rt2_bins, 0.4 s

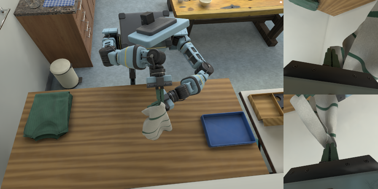R 693 -5 498, 86 1 -51, -1 100 1, 3. L 646 -42 351, 34 -94 -9, 94 34 0, 2. Base. Camera 1017 -134 1172, -49 6 -87, 11 99 1

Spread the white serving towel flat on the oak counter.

0 128 125 127 130 128 128 242 128 131 129 132 129 128 255 128 128 128
